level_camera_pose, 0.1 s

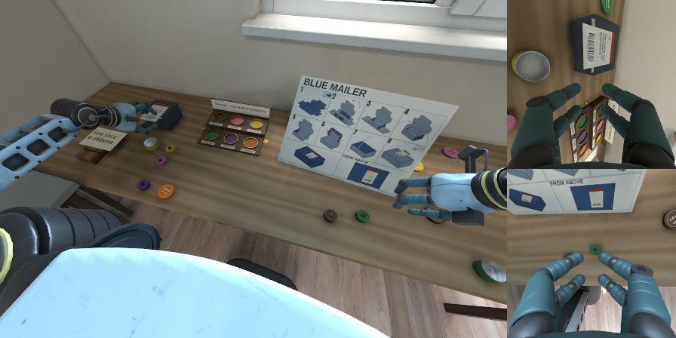R 356 363 161, -7 95 30, 93 18 -33, 20, tips 19 -18 130, 19 18 131, -19 18 131, -19 -18 131. L -383 406 506, 21 65 73, 16 -76 62, 28, tips 19 22 131, 19 -22 131, -19 -22 131, -19 22 131. Base. Head 20 55. Camera 536, 0 82 57, 100 0 0
R589591290493595530593518467020t500500500i500500500m500500500r500500500 L404602377521565573516424562028t500500500i500500500m500500500r500500500 B500500500 E500500

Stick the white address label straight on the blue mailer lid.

R589591290493595530593518467022t500499500i500501500m500501500r500499500 L392608381520564574517424562028t500499500i500501500
